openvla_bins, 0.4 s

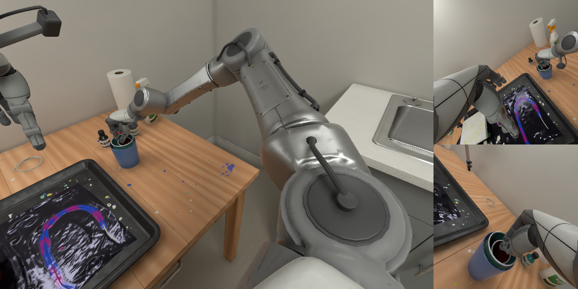R -361 -19 763, -22 71 67, -93 -35 6, 0, tips 18 45 134, 18 58 135, 7 49 68, -11 46 60. L -327 -32 359, 0 78 62, 76 41 -51, 104, tips 9 10 133, 25 -112 135, 6 -113 135, -11 -113 131. Camera 574, 0 -78 -63

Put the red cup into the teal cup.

128 134 133 128 128 128 1 128 128 128 128 128 128 128 128 128 128 128 128 128 128 128 128 128 128 255 128 128 128 128 128 128 128 128 128 128 128 128
